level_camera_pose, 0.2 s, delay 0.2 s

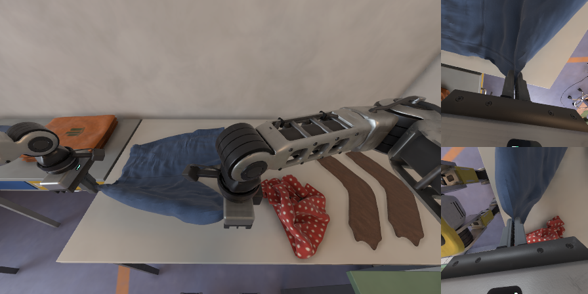R 29 358 136, 0 100 0, 1 0 100, 4. L -395 428 237, 0 100 0, 4 0 -100, 5. Base. Head 0 46. Camera 1345, 0 72 70, 100 0 0
R507589284500600500501500600004 L401607309500600500504500400005 B500500500 E500500

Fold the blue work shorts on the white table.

R508590284500600500502500600000 L402607311500600500503500400002 B500500513
